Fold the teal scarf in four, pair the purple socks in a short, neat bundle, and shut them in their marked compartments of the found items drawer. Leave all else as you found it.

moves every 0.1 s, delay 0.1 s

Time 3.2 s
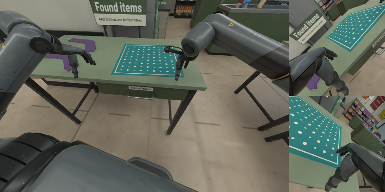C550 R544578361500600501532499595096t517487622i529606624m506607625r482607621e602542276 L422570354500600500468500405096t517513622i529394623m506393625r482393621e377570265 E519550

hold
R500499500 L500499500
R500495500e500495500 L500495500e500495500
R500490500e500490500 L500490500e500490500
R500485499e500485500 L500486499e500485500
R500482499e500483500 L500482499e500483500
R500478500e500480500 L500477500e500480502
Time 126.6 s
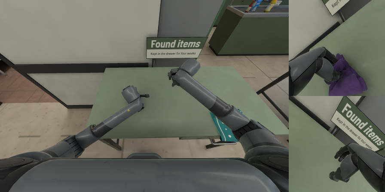C554 R547621370500600500498500600047t517515624i526578625m506578625r485578621e600595274 L481645350500600500515500401014t516474624i524442626m506444626r487446621e420614264 E500554

L500502500i499508499
Li499508498
Lt501483496i499509496m500506497
Lt503469490i499516493m500510496
Lt505457482i498522489m500513494
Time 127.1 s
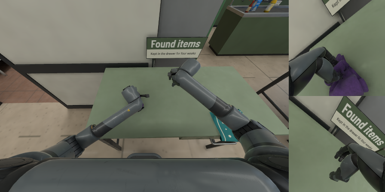C554 R547621370500600500498500600047t517515624i526578625m506578625r485578621e600595274 L481645350500600500515500401013t516476624i524447625m506445625r487451622e420614264 E500554

Lt506458481i498523488m500512494
Lt506458481m500513493
Li498524488r501508496
Lt506458481i498525488m500514493
hold
Lt506457481
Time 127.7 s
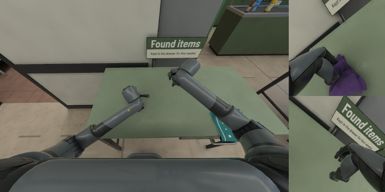C554 R547621370500600500498500600047t517515624i526578625m506578625r485578621e600595274 L481645350500600500515500401008t516472624i524447625m506447625r487452621e420614264 E500554

Lm500514493
Li498525487
L500498500t506456480i498526487
L500489500m500515493e498498505
L500479500
L500472500
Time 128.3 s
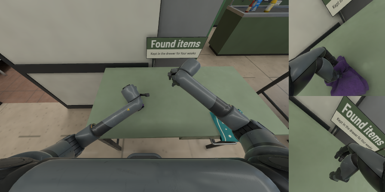C554 R547621370500600500498500600047t517515624i526578625m506578625r485578621e600594274 L481641349500600500515500401008t516473624i524448625m506449626r487453621e419614264 E500554

L500469501
L498469502t507455480i498526487
L495470505500501500500m500515492
L490470510500502500500
L483472517500503501500
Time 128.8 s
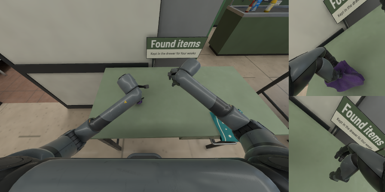C554 R547621370500600500498500600047t517515624i526578625m506578625r485578621e600594274 L479625351500600500514500401007t516473624i524449625m506449626r487453621e420612269 E500554

L476474525500504500500t507454479
L472477529500505500500e486484516
L471479530500506500500
L473481527500505500500
L480486520500504500500t506454479
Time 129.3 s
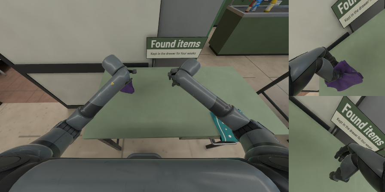C554 R547621370500600500498500600047t517515624i526578625m506578625r485578621e600594274 L466612365500600500505500400007t516473624i524449625m506449626r487453621e415605278 E500554

L488491513
L494496506501501500500
hold
hold
hold
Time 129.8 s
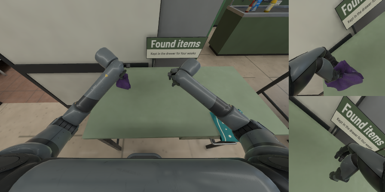C554 R547621370500600500498500600047t517515624i526578625m506578625r485578621e600595274 L461609370500600500502500400007t516473624i524449625m506449626r487453621e413602280 E500554

hold
hold
B500500502
B500500504
L500499500 B499500507
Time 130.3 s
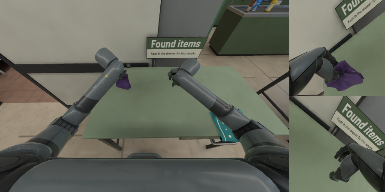C554 R547621370500600500498500600047t517515624i526578625m506578625r485578621e600594274 L461609370500600500502500400007t516473624i524449625m506449626r487453621e413602280 E500554

B499500510
B499500512
B499500514
B499500515
B499500516
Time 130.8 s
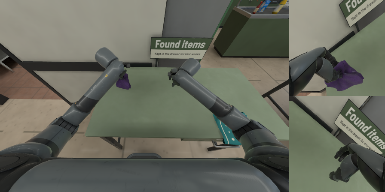C554 R547621370500600500498500600047t517515624i526578625m506578625r485578621e600594273 L461609370500600500502500400007t516473624i524449625m506449626r487453621e414602281 E500554

B499500516
B498500517
B498500517
B499500516
B499500515
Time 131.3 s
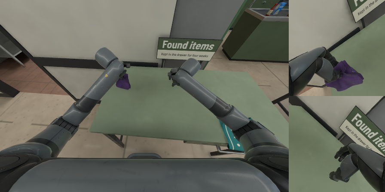C554 R547621370500600500498500600047t517515624i526578625m506578625r485578621e600594273 L461609370500600500502500400007t516473624i524449625m506449626r487453621e414602281 E500554

B499500514
B499500513
B499500511
B499500509
B499500506
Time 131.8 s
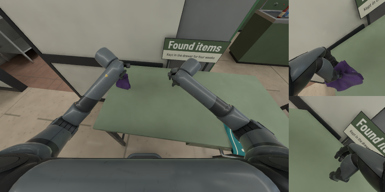C554 R547621370500600500498500600047t517515624i526578625m506578625r485578621e600594273 L461609370500600500502500400007t516473624i524449625m506449626r487453621e413602281 E500554

B499500504
hold
B500500501
B500500503
B500500506
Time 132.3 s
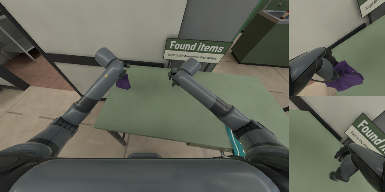C554 R547621370500600500498500600047t517515624i526578625m506578625r485578621e600594274 L461609370500600500502500400007t515473624i524449625m506449626r487453621e413602280 E500554

B499500509
B499500512
B499500513
B499500515
B499500515
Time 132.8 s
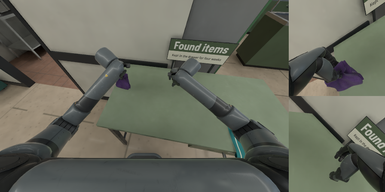C554 R547621370500600500498500600047t517515624i526578625m506578625r485578621e600594273 L461609370500600500502500400007t515473624i524449625m506449626r487453621e414602281 E500554

B499500516
B498500516
B498500517
R500499499 B499500517
B499500516
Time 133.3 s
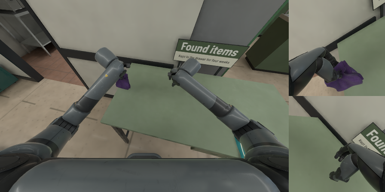C554 R547621370500600500498500600047t517515624i526578625m506578625r485578621e600594273 L461609370500600500502500400007t515473624i524449625m506449626r487453621e414602281 E500554

B499500514
B499500512
B499500511
B499500509
B499500507
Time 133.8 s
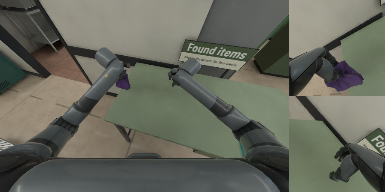C554 R547621370500600500498500600047t517515624i526578625m506578625r485578621e600594273 L461609370500600500502500400007t515473624i524449625m506449626r487453621e413602281 E500554

B499500504
hold
B500500501
B500500503
B500500506
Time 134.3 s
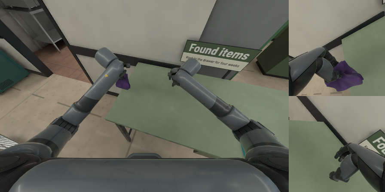C554 R547621370500600500498500600047t517515624i526578625m506578625r485578621e600594274 L461609370500600500502500400007t515473624i524449625m506449626r487453621e413602280 E500554

B499500509
B499500511
B499500513
B499500515
B499500516
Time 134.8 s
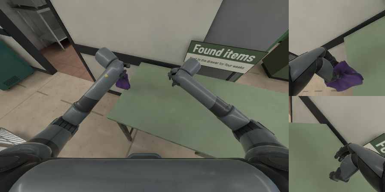C554 R547621370500600500498500600047t517515624i526578625m506578625r485578621e600594273 L461609370500600500502500400007t514473624i524449625m506449626r487453621e414602281 E500554

B499500516
B498500516
B498500517
B499500517
B499500516
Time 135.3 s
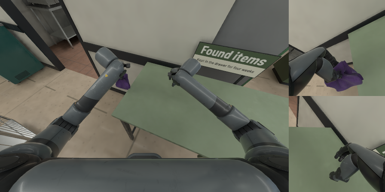C554 R547621370500600500498500600047t517515624i526578625m506578625r485578621e600594273 L461609370500600500502500400007t514473624i524449625m506449626r487453621e414602281 E500554

B499500514
B499500512
B499500511
B499500509
B499500507
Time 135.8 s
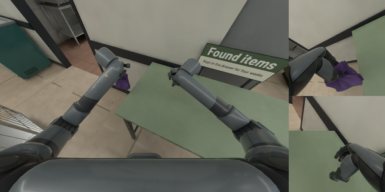C554 R547621370500600500498500600047t517515624i526578625m506578625r485578621e600594273 L461609370500600500502500400007t514473624i524449625m506449626r487453621e413602281 E500554

B499500504
hold
B500500501
B500500503
B500500506
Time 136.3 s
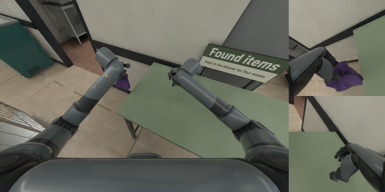C554 R547621370500600500498500600047t517515624i526578625m506578625r485578621e600594274 L461609370500600500502500400007t514473624i524449625m506449626r487453621e413602280 E500554

B499500509
B499500511
B499500513
B499500515
B499500516
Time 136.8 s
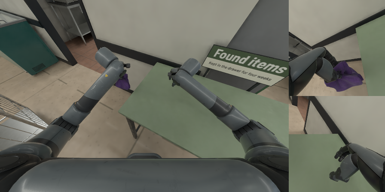C554 R547621370500600500498500600047t517515624i526578625m506578625r485578621e600594273 L461609370500600500502500400007t514473624i524449625m506449626r487453621e414602281 E500554

B499500516
B498500517
B498500517
B499500516
B499500515
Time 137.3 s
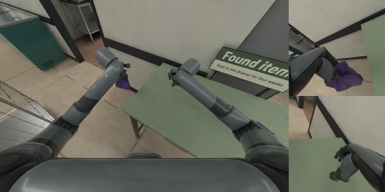C554 R547621370500600500498500600047t517515624i526578625m506578625r485578621e600594273 L461609370500600500502500400007t513473624i524449625m506449626r487453621e414602281 E500554

B498500514
B499500513
B499500511
B499500508
B499500506
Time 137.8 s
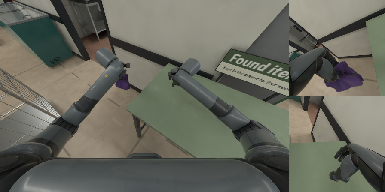C554 R547621370500600500498500600047t517515624i526578625m506578625r485578621e600594273 L461609370500600500502500400007t513473624i524449625m506449626r487453621e413602281 E500554

B500500504
hold
B500500501
B500500503
B499500507
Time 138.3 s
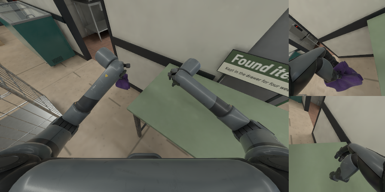C554 R547621370500600500498500600047t517515624i526578625m506578625r485578621e600594274 L461609370500600500502500400007t513473624i524449625m506449626r487453621e413602280 E500554

B499500510
B499500512
B499500514
B499500515
B499500516
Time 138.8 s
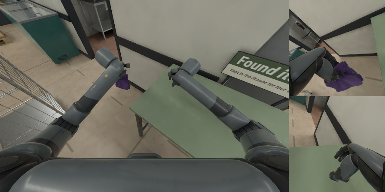C554 R547621370500600500498500600047t517515624i526578625m506578625r485578621e600594273 L461609370500600500502500400007t513473624i524450625m506449626r487453621e414602281 E500554

B498500516
B498500517
B499500517
B499500516
B499500515
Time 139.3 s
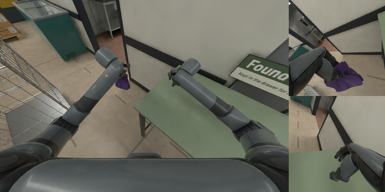C554 R547621370500600500498500600047t517515624i526578625m506578625r485578621e600594273 L461609370500600500502500400007t513473624i524450625m506449626r487452621e414602281 E500554

B499500513
B499500512
B499500509
B499500507
B499500505
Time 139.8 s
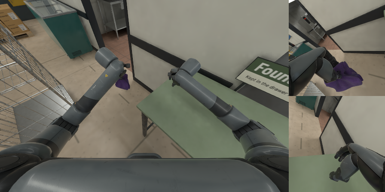C554 R547621370500600500498500600047t517515624i526578625m506578625r485578621e600594274 L461609370500600500502500400007t513473624i524450625m506449626r487452621e413602281 E500554

hold
B500500501
B500500502
B500500505
B499500509
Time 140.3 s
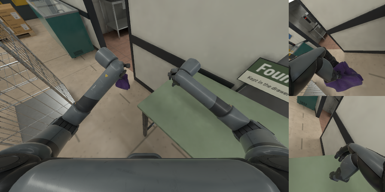C554 R547621370500600500498500600047t517515624i526578625m506578625r485578621e600594273 L461609370500600500502500400007t513473624i524450625m506449626r487452621e413602280 E500554

B499500511
B499500513
B499500514
B499500516
B498500516
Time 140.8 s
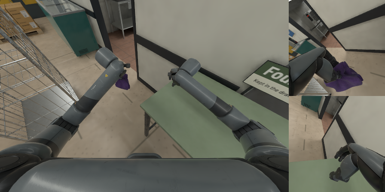C554 R547621370500600500498500600047t517515624i526578625m506578625r485578621e600594273 L461609370500600500502500400007t512473624i524450625m506449626r487452621e414602281 E500554

B498500517
B499500517
B499500516
B498500515
B499500514
